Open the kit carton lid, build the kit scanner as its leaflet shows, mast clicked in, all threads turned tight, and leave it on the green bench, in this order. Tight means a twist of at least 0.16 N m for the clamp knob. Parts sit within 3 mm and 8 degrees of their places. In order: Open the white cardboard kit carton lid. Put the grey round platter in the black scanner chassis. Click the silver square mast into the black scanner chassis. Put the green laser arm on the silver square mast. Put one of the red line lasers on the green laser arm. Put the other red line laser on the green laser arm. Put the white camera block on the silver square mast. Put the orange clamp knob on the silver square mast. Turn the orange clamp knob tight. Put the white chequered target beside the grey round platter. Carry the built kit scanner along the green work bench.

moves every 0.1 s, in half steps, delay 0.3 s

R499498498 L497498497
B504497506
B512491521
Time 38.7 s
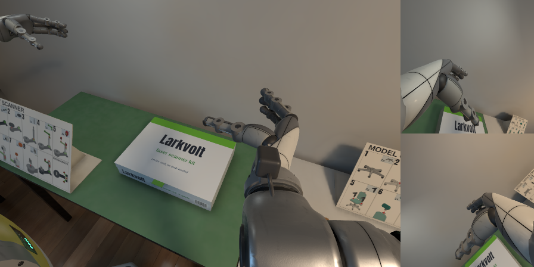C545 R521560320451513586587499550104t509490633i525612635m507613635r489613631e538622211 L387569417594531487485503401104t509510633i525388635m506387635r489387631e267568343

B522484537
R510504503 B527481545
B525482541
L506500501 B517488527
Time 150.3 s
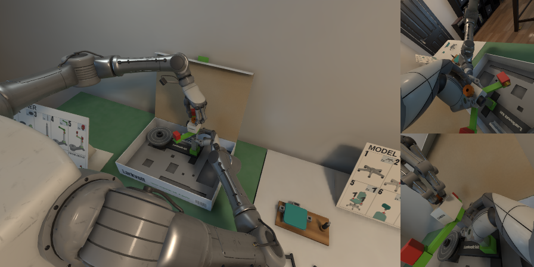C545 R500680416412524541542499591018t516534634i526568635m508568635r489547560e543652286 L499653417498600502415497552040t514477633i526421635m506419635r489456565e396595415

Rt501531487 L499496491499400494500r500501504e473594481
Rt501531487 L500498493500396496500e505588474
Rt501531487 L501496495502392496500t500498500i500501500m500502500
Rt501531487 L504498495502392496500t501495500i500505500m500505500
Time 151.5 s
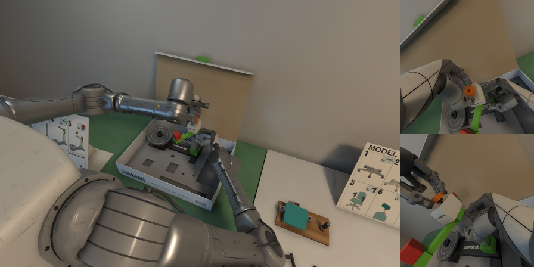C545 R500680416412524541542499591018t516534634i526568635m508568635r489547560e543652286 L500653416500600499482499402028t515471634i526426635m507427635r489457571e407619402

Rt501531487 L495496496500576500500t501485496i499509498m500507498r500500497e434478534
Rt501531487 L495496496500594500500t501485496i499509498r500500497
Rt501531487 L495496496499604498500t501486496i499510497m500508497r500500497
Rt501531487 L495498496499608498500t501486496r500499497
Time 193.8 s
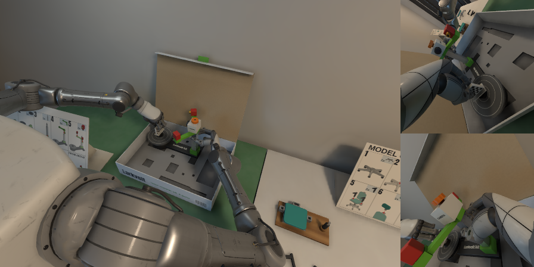C545 R500680417412524541542499591018t516533633i526568634m507568634r489547560e543652286 L454685436513594531409499542003t517458634i526438635m507439635r489453560e344620406

Rt491529488 L499508498t499486495
Rt491529488 L499508498t499486495e507498503
Rt491529488 Lt499486495
Rt491529488 Lt499485495m500507497
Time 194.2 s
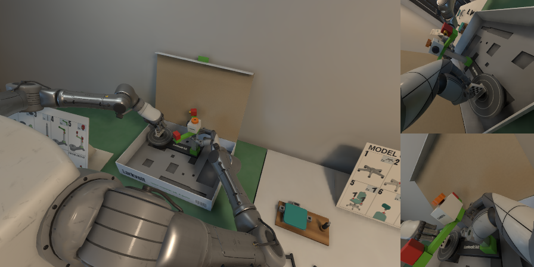C545 R500680417412524542543499591018t516533633i526568635m507568634r489547560e543652286 L454686436513594531409499542003t517458634i526439635m507439635r489453560e344620406

Rt491529488i498487496 L499498498t499485495
Rt491529488 Lt499485495
Rt491529488 Lt499485495
Rt491529488 Lt499485495
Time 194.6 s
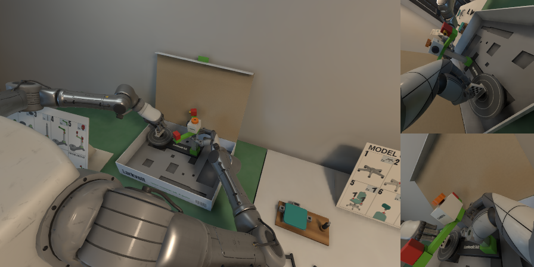C545 R500680417412524542543499591018t516533633i526568635m507568634r489547560e543652286 L454686436514594531409499542003t517458634i526439635m507439635r489453560e344620406

Rt491529488 Lt499485495
Rt491529488 Lt499485495
Rt491529488 L496500498t499485495e507488508
Rt491529488 Lt499485495e510462520
Rt491529488 L499500498t499485495e515442529
Rt491529488 Lt499485495e518432531
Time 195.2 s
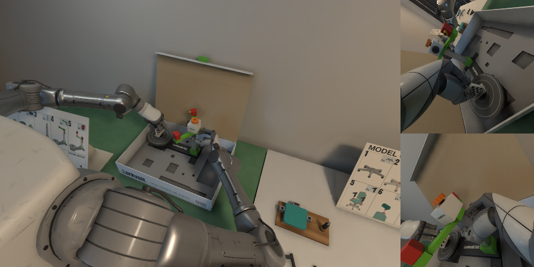C545 R500680417412524542543499591018t516533633i526568635m507568634r489547560e543652286 L454686436513594531409499542003t517458634i526439635m507439635r489453560e344619407

R499498498t491529488 Lt499485494e522432529
Rt491529488 Lt499485494e527434526
Rt491529488 Lt498485495e529438522
Rt491529488 Lt498485495e529448518
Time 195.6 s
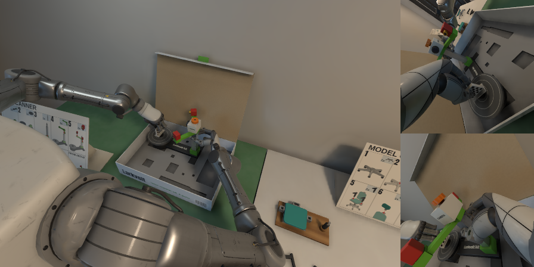C545 R500680417412524542543499591018t516533633i526568635m507568634r489547560e543652286 L454686436513594532409499542003t517458634i526439635m507439635r489453560e347605413

Rt491529488 Lt498486495
Rt491529488 L498500497501500502500t498485495
Rt491529488 Lt498485495
Rt491529488 L499500498t498485495
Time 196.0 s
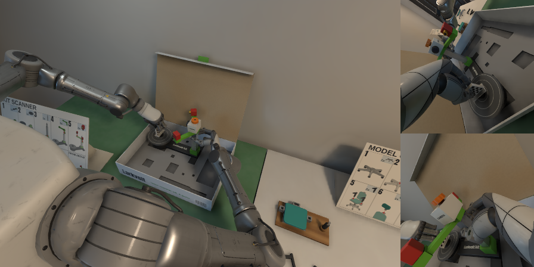C545 R501680417412524542543499591018t516533633i526568635m507568634r489547560e543652286 L454686436513594532409499542003t517458634i526439635m507439635r489453560e350595416

Rt491529488 Lt498485494
Rt494518494i499492497m500492497 Lt499491497i499505498m499504498
Rt499503500i500499500m500498500 Lt500499500i500501500m500501500
Rt500499500i500501500m500501500 Lt500501500i500499500m500499500
hold
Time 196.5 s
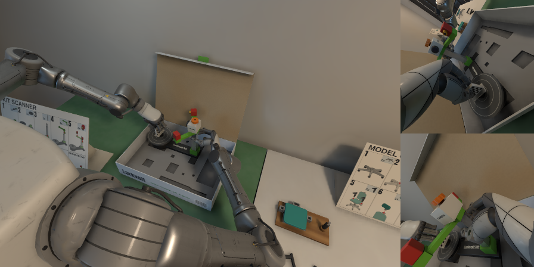C545 R501680417412524542543499591020t516532633i526568635m507568635r489547560e543652286 L454686436513594532409498542004t517459634i526439635m507438635r489453560e350595416

Rt500500499i500501499m500501499 Lt500500499i500499500m500499500
Ri500501500m500501500 Lt500501500i500499500m500499500
Rt500497500i500504500m500504500 Lt499504500i500496500m500496500
Rt499492501i500508501m500507501r500498504 Lt499508500i500493500m500493500r500502504
Ri499506501r500499505 Li500494500m500495500r500501505
Rt499496501r500499506 Lt499504500i500498500r500501506
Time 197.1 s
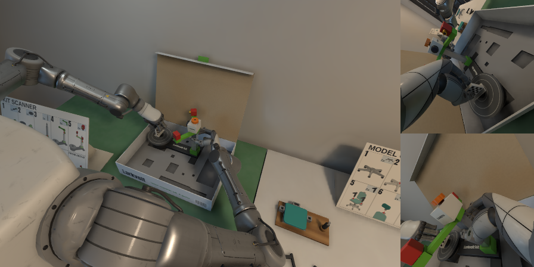C545 R501680417412524541542499591023t515531633i526570635m507570635r489547560e543652286 L454687436513594532409498542008t517461634i526437635m507437635r489453560e350596416

Ri500501500m500502500r500499506 Lr500501506
Lr500501505
R502496496i500501500r500498504 L498492497r500502504
R513492490r500499502 L498476497499500498500
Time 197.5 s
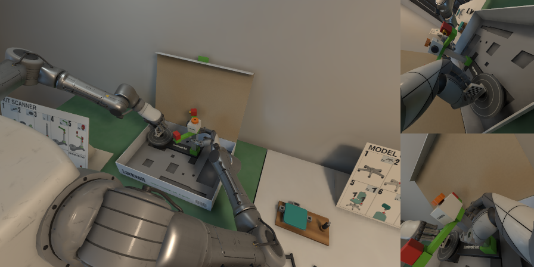C545 R501680417412524541542499591037t514523634i526577636m507577635r489545566e543652286 L454687436513594532409498542020t516468634i526431635m507431635r489455566e350596416

R523490484499500498500t500498500i500502500m499502500 L501458497t500502500i500497500m500497500
R533492481497500495500t499494500i500506500m499506500 L503444498496498498500t499506500i500493500m500494500e504456507
R532502483495500487500t499493500i500507500m500507500 L509430499495492499500t499509500i500491500m500491500e501448506
R515520491489500474500t499495500i500505500e509494499 L516408504492486498500t498510500i500490500m500490500
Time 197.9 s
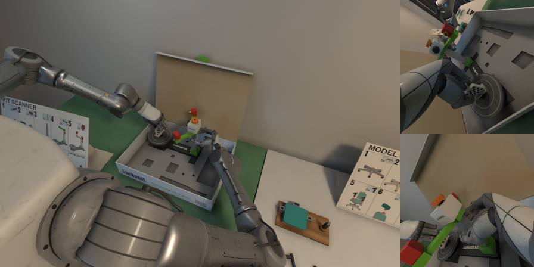C545 R503679415412524541542499591038t514524634i526578636m507578635r489543571e544651285 L454683436513594531409499542020t515468634i526431635m507431635r489457571e349592416

R500536496484500461500e476526503 L522392506488482496500t498511500i500489500m500489500
R493544500480500454500 L522382506487480494500t498511500i500489500m500489500
R493546500479502452500 L524378505487480494500t498510500i500490500m500490500
R493544500481502456500 L525378506488480496500
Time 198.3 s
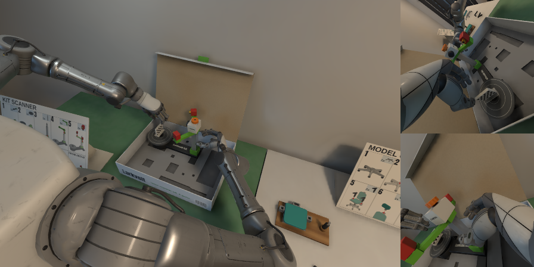C545 R508684413418543538542499591052t513517634i526585635m507585635r489543571e545650283 L457663437513595527406503533045t514480634i526419635m507418635r489457571e349581417

R492536502486502464500 L525378506488480496500e512432497
R489530504491502477500 L525380506487480494500
R488522503496500489500 L525378506487480494500
R491510501 L524378505486482497500
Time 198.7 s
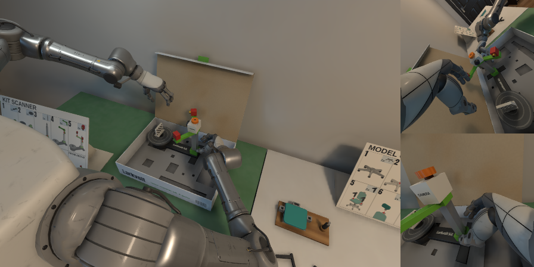C545 R508694413435569531542499591052t513517634i526585635m507585635r489543571e536657285 L462641439513597521402509519064t512489634i526409635m507409635r489457571e349567416

R496500500 L527386502485478495500
L533408497479466492500e521462497
L540438490472456489500e525472499
L545468485468450486500
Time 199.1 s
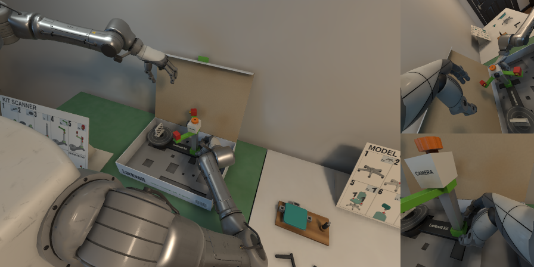C545 R506698413440574529542498591052t513517634i526585635m507585635r489543571e534659287 L468615440515598513401514503065t512490634i526409635m507408635r489457571e351555415

L545494482468446486500
L546506480466444486500
L543522474467448484500
L533558469471454487500
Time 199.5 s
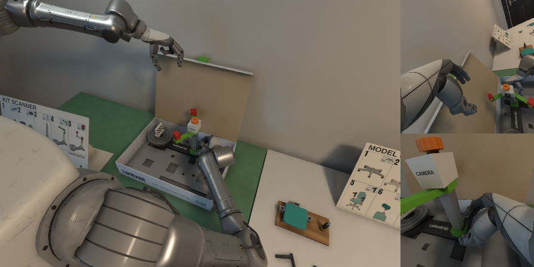C545 R506698413440574529542498591052t513517634i526585635m507585635r489543571e533659287 L477603438521598498408519467065t512490634i526409635m507408635r489457571e356553415

L523592465474458488500
L518610464479464489500
L513618464480468491500
L514620461480470491500e523620496
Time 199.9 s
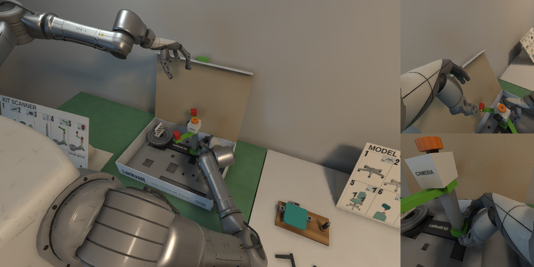C545 R506698413440574529542498591052t513517634i526585635m507585635r489543571e533659287 L486612432533593485429514431065t512490634i526409635m507408635r489457571e361568419

L512614462481470492500
L513600467484474493500
L511582472487480494500
L509558480492488495500
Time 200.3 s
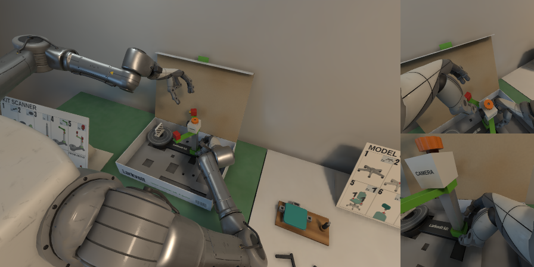C545 R506698414440574529542498591052t513517634i526585635m507585635r489543571e534659287 L490637424543588481448507415065t512490634i526409635m507408635r489457571e366594418

L509536488496494498500
hold
hold
hold
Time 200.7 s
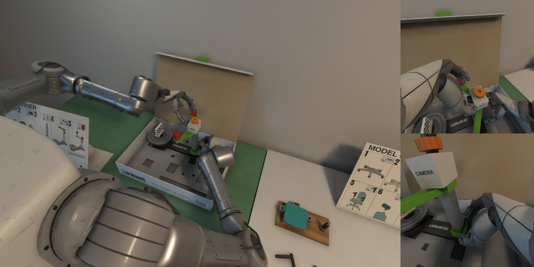C545 R506698413440574529542498591052t513517634i526585635m507585635r489543571e534659287 L493652419549585479460501408065t512490634i526409635m507408635r489457571e369609415

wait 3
R497498499
L499498498
hold
hold
R489506502 L504510495e511502498
R481514504 L510520494
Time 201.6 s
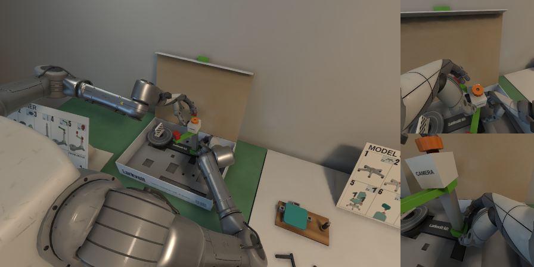C545 R506698414440574529542498591052t513517634i526585635m507585635r489543571e533659287 L494653419549585480460501408065t512490634i526409635m507408635r489457571e369609414

R481520507 L512524493
R481522507 L512524493503498501500
R482518506 L511520491
R486514504 L508516493
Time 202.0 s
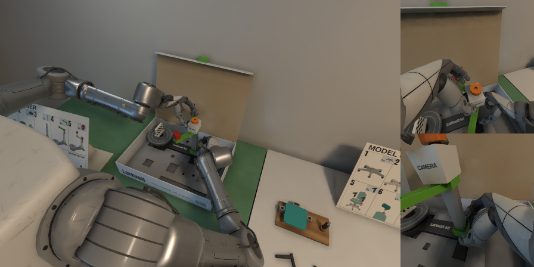C545 R504701415440574529542498591052t513517634i526585635m507585635r489543571e531661288 L496657419549585479460501408065t512490634i526409635m507408635r489457571e372611414

L504508495
hold
hold
Rt501504500i500498500m500498500 Lt500499500i500502500m500502500
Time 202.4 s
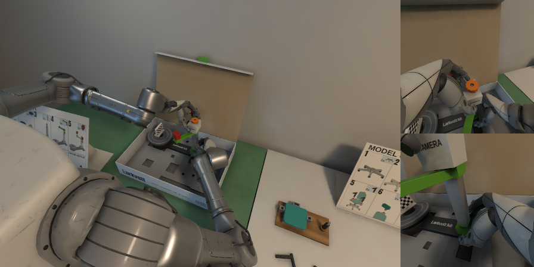C545 R501704416440574529542498591052t513517634i526585635m507585635r489543571e528662290 L498661418549585481461502408065t512490634i526409635m507408635r489457571e374614412

Rt501507500i500495500m500495500 Lt501496500i500505500m500505500
Rt502510500i500491500m500491500 Lt501492500i500509500m500508500
Rt502511500i500490500m500490500 Lt502490500i500510500m500510500
Rt501509500i500489500m500489500 Lt502491500i500505500m500505500
Rt500505499i499496499m500497499 Lt500502500i500501500m500505500
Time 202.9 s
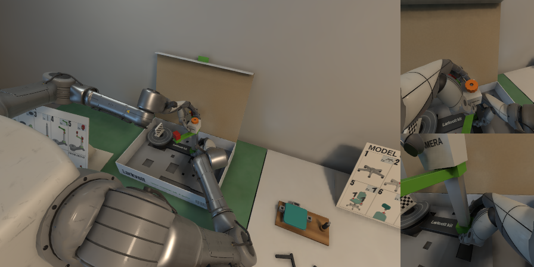C545 R501704416440574529542498591040t514523634i526580636m507580635r489543571e528662290 L498661418549585481461502408056t513486634i526414635m507413635r489457571e374615412

Rt502520494i498490497m499491496r500500498 Lt501487498i499507499m499506498r500500499
Rt504534487i497484495m499485493r500500497 Lt502472493i498515497m499513496r500500497
R496496498t504538484i498481494m499482492r500500497 Lt504459487i498520495m499518493
R496488498t504538484i498478493m499480492r500500497 L504490495t504461488m500518494r500500497
R495478499t504538484r500500497 L508480493t504460487i498522495m500520494r500500497
